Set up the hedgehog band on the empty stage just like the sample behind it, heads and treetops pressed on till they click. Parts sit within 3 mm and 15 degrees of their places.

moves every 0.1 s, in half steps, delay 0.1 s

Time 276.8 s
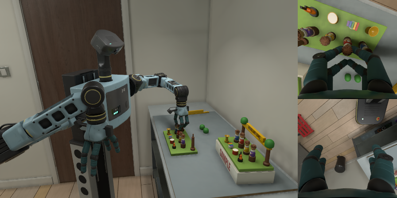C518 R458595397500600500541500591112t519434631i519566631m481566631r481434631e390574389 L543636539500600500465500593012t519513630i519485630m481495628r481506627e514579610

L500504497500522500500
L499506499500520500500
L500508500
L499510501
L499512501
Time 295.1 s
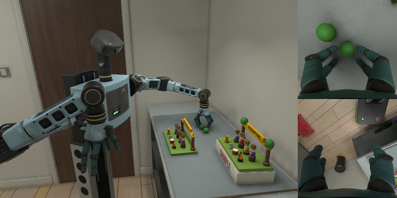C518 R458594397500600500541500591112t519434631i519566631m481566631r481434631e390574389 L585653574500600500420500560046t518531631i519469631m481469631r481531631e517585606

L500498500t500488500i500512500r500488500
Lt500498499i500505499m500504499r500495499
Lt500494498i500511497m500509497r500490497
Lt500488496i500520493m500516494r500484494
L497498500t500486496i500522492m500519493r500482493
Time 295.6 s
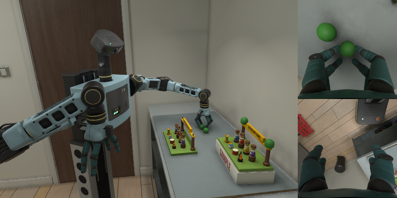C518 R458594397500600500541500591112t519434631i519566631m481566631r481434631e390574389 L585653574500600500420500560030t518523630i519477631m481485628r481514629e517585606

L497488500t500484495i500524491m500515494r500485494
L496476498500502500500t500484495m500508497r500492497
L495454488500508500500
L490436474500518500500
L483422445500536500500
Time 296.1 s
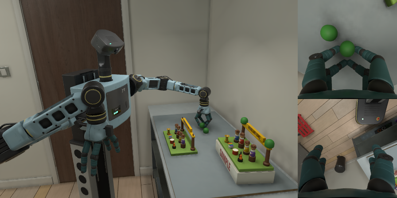C518 R458594397500600500541500591112t519434631i519566631m481566631r481434631e390574389 L585647572500600500423500564029t518522630i519477631m481494626r481506626e517583607

L472418418500554500500
L463424390500572500500
L457432372500584500500
L452438363499592501500
L451440359499594501500e548510440
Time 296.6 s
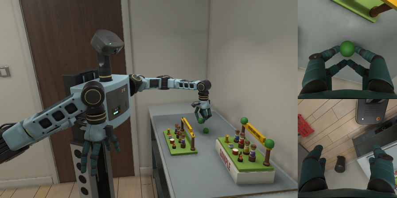C518 R458594397500600500541500591112t519434631i519566631m481566631r481434631e390574389 L577631550501600500465500594029t518522630i519477631m481494626r481506626e522584602

L447440357499594501500e550506433
L444442357500594500500
L441444357500594500500e553498412
L440450358500594500500e552480408
L441468365499590501500e544470412
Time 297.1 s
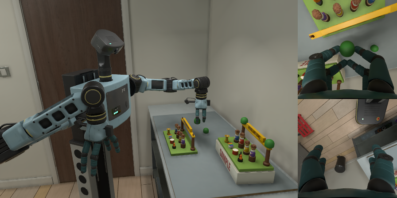C518 R458594397500600500541500591112t519434631i519566631m481566631r481434631e390574389 L565619518500600500535500594029t518522630i519477631m481494626r481506626e533583585

L444488378499582501500e536476414
L454514407499564501500
L467532436499544501500
L483536467499524501500
L492530488
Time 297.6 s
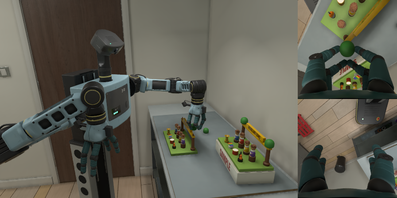C518 R458595397500600500541500591112t519434631i519566631m481566631r481434631e390574389 L557622499500600501572500569029t518522630i519477631m481494626r481506626e537582571

L496518498
hold
L499502501499500499500
hold
hold
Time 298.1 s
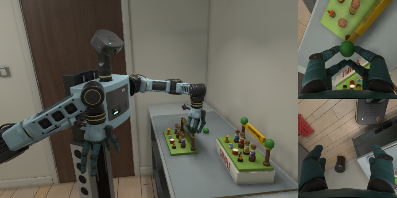C518 R458595397500600500541500591112t519434631i519566631m481566631r481434631e390574389 L556624498500600500573500568029t518522630i519477631m481494626r481506626e537583571

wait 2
L500500503
L501502504
L503504506
L501508504
L500510503
L497510503
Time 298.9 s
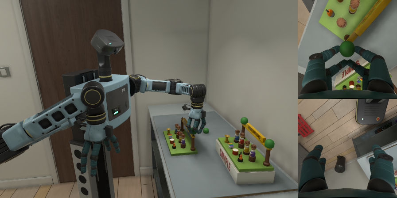C518 R458595397500600500541500591112t519434631i519566631m481566631r481434631e390574389 L557625499500600500573500568029t518522630i519477631m481494626r481506626e537584572

L497510503
L499512501
L499512501
L499512501
L500510503
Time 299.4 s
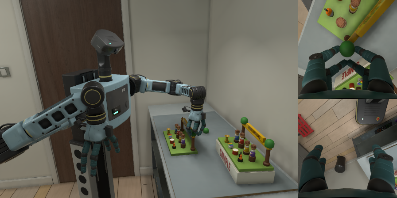C518 R458595397500600500541500591112t519434631i519566631m481566631r481434631e390574389 L557628499500600500573500568029t518522630i519477631m481494626r481506626e537585572

L500512503
L500512503
L500512503
L500500503
hold
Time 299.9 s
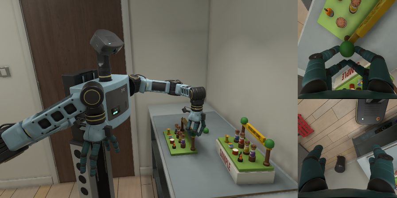C518 R457595397500600500541500591112t519434631i519566631m481566631r481434631e390574389 L556628499500600500573500568029t518522630i519477631m481494626r481506626e537585572

hold
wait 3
Lt500492498i500514496m500503499r500497499
L500500503t500499500i500501500m500501500r500499500
Lt500502500i500498500m500498500r500502500
Lt500504500i500496500m500496500r500504500
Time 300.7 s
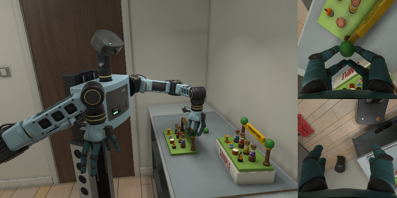C518 R458595397500600500541500591112t519434631i519566631m481566631r481434631e390574389 L557628499500600500573500568032t518523631i519475631m481492626r481507627e537585572

Lt500509500i500492500m500485502r500515502
Lt500510501i500491500m500481504r500519504
Lt500505501i500495500m500483504r500518504
Lt500501500i500499500m500488503r500513502
hold
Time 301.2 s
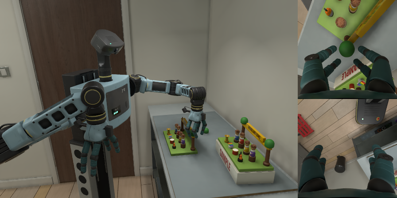C518 R458595397500600500541500591112t519434631i519566631m481566631r481434631e390574389 L557628499500600500573500568049t518532631i519467631m481473630r481527630e537585572

Lm500496501
Lr500502501
L499498501m500498500r500502501
L499492501
L499482501
L500466506
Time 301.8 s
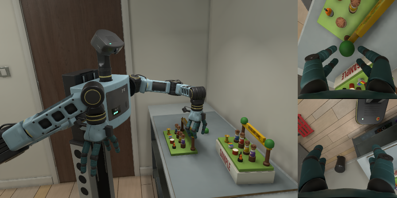C518 R458595397500600500541500591112t519434631i519566631m481566631r481434631e390574389 L557627499500600500573500568048t518532631i519468631m481468631r481532631e537585572

L502446509500496500500
L511434525500488500500
L527438548500476500500e499458528
L544460579500462500500e489464553
L559492608500446500500e478476574
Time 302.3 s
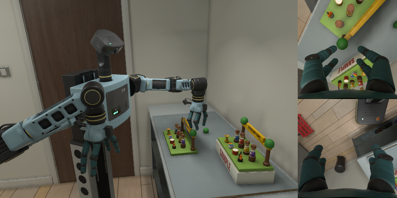C518 R458595397500600500541500591112t519434631i519566631m481566631r481434631e390574389 L560616504500600500567500574048t518532631i519468631m481468631r481532631e537580574

L570526628500436500500
L575552637500432500500
L575566640500432500500
L572572640500432500500
L569572637501432499500
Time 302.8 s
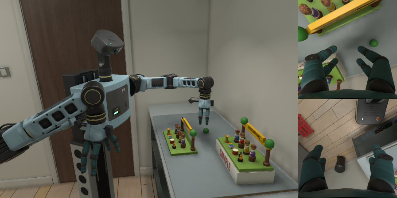C518 R458594397500600500541500591112t519434631i519566631m481566631r481434631e390574389 L575624531500600499525501597048t518532631i519468631m481468631r481532631e531579590

L567574631501434499500
L559576616501442499500
L545580592501456499500
L528580561501470499500
L515578532
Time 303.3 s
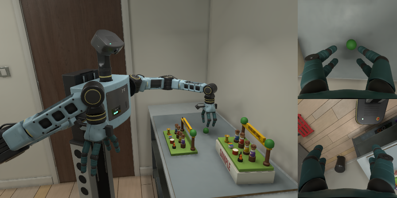C518 R458594397500600500541500591112t519434631i519566631m481566631r481434631e390574389 L589643557499600499480500598048t518532631i519468631m481468631r481532631e525583598

L505568512
L500550503
L497532500500500497500
L497516500
hold
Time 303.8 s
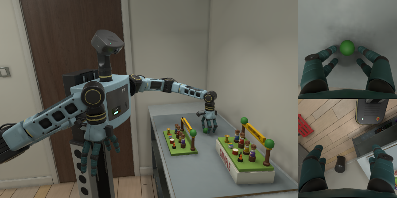C518 R458594397500600500541500591112t519434631i519566631m481566631r481434631e390574389 L590653558500600500478500597048t518532631i519468631m481468631r481532631e525586597

hold
hold
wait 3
Lt500489500i500511500m500511500r500489500
Lt500488500i500512500m500512500r500488500
Lt500492500i500508500m500508500r500492500
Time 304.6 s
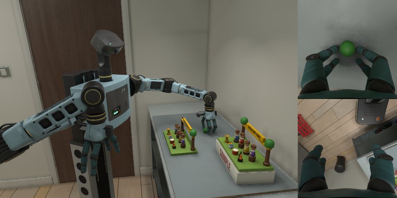C518 R458594397500600500541500591112t519434631i519566631m481566631r481434631e390574389 L590653558500600500478500598033t518524631i519475631m481475631r481525632e525586597

Lt500497499i500506498m500506498r500494498
Lt500492497i500515495m500512496r500487495
L499500499t500486495i500523491m500519492r500480492
L497494500
L496486501500498500500t500484495i500525491m500512495r500488495
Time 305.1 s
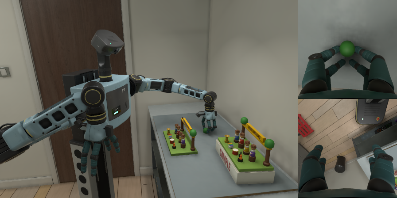C518 R458594397500600500541500591112t519434631i519566631m481566631r481434631e390574389 L590653558500600500478500598030t518523630i519477631m481493625r481506625e525586597

L487468504500492500500m500506498r500494498
L470448505500484500500
L447430510500470500500
L421414514500456500500
L401406516500446500500
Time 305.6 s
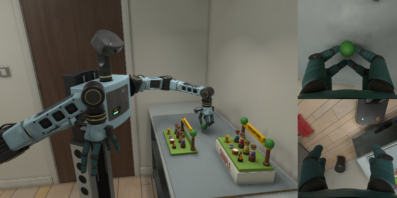C518 R458595397500600500541500591112t519434631i519566631m481566631r481434631e390574389 L584644559501600500466500594030t518522630i519477631m481493626r481506626e522583602

L390402518500440503500
L384408518500436503500
L384418518500436503500
L391438517500440503500
L407466514498450504500
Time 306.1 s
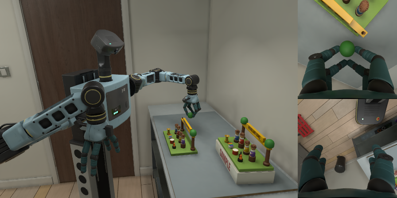C518 R458594397500600500541500591112t519434631i519566631m481566631r481434631e390574389 L561625563502600500429501570030t518522630i519477631m481493626r481506626e507572615

L431492511498464504500
L460508506498478504500
L480514505
hold
hold
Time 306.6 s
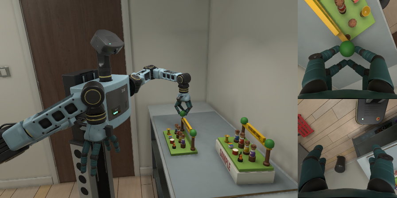C518 R458594397500600500541500591112t519434631i519566631m481566631r481434631e390574389 L550624565500600500416500554030t518522630i519477631m481493626r481506626e497566620

hold
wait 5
L499502499
L499504499
L497508500
L497510500
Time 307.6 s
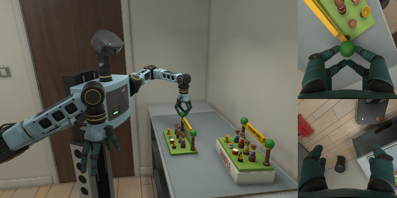C518 R458594397500600500541500591112t519434631i519566631m481566631r481434631e390574389 L550625565500600500415500553030t518522630i519477631m481493626r481506626e497567620

L499510501
L499510501
L499510501
L497510500
L497510500
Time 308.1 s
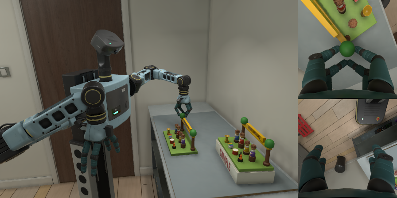C518 R458594397500600500541500591112t519434631i519566631m481566631r481434631e390574389 L550627565500600500415500553030t518522630i519477631m481493626r481506626e498567620

L497512500
L499512501
L499512501
L499512501
L499500501
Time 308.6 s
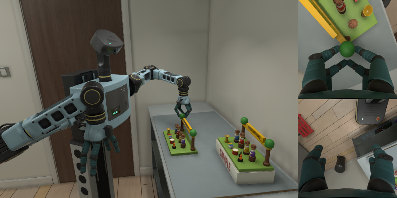C518 R457595397500600500541500591112t519434631i519566631m481566631r481434631e390574389 L550628564500600500415500553029t518522630i519477631m481493626r481506626e498567620

hold
hold
hold
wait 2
Lt500491498i500514496m500503499r500497499
Lt500499500i500501500m500501500r500499500
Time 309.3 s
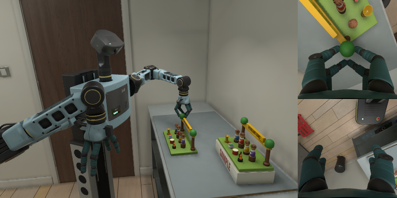C518 R458594397500600500541500591112t519434631i519566631m481566631r481434631e390574389 L550628565500600500415500553033t518524631i519475631m481492626r481507626e497567620

L499500501t500502500i500498500m500498500r500502500
Lt500504500i500496500m500496500r500504500
Lt500509500i500491500m500485502r500515502
Lt500511500i500490500m500481504r500520504
Lt500506500i500495500m500482504r500519504
Lm500487502r500513502
Lm500492501r500508501
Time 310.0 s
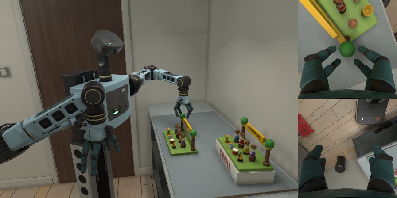C518 R458594397500600500541500591112t519434631i519566631m481566631r481434631e390574389 L550628565500600500415500553051t518534631i519466631m481472630r481528630e498567620

hold
Lr500503501
L499498501
L499492501
L499482501
L497466503m500499501
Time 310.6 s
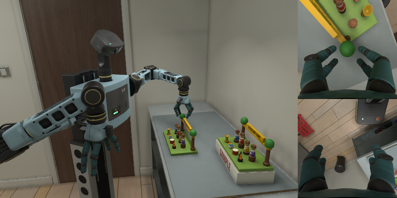C518 R458594397500600500541500591112t519434631i519566631m481566631r481434631e390574389 L550627565500600500415500553051t518534631i519466631m481468630r481533631e497567620

L494448508500504500500
L487438525500516500500
L476438551500532500500
L462450580500552500500
L450464606500570500500
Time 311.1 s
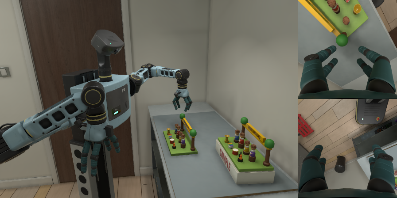C518 R458595397500600500541500591112t519434631i519566631m481566631r481434631e390574389 L547616570500600500422500563051t518534631i519466631m481467631r481533631e493564622

L440476624500582500500e368466511
L435482634501588501500e365478503
L434486632501586501500e374492495
L434488624501582501500
L444490605501570501500
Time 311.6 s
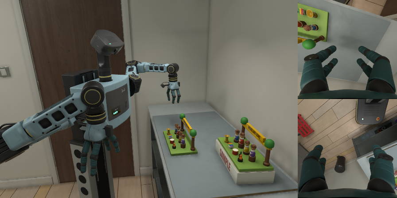C518 R458594397500600500541500591112t519434631i519566631m481566631r481434631e390574389 L534611599501600499478501598051t518534631i519466631m481467631r481533631e461558623

L458494578503552500500
L472496550503534500500
L486498526
hold
L498500504501502501500
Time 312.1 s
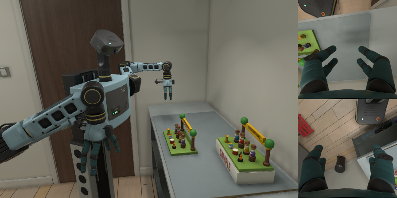C518 R458594397500600500541500591112t519434631i519566631m481566631r481434631e390574389 L528610610501600500503500600051t518534631i519466631m481467631r481533631e452558621

L499500501
hold
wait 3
L500500497
hold
hold
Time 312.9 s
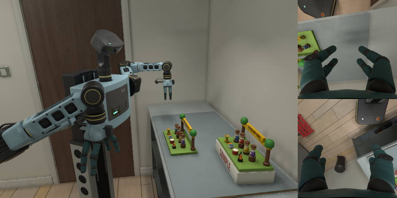C518 R458594397500600500541500591112t519434631i519566631m481566631r481434631e390574389 L528610610500600500504500600051t518534631i519466631m481467631r481533631e452558621

L500500500
hold
hold
hold
hold
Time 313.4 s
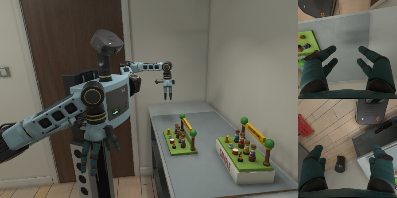C518 R458594397500600500541500591112t519434631i519566631m481566631r481434631e390574389 L528610610500600500504500600051t518534631i519466631m481467631r481533631e453558622

hold
hold
hold
hold
hold
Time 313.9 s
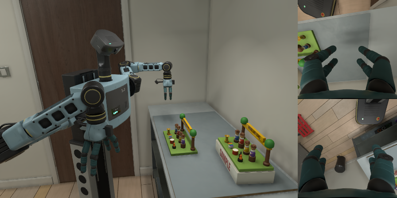C518 R458594397500600500541500591112t519434631i519566631m481566631r481434631e390574389 L528610610500600500504500600051t518534631i519466631m481467631r481533631e453558622

done
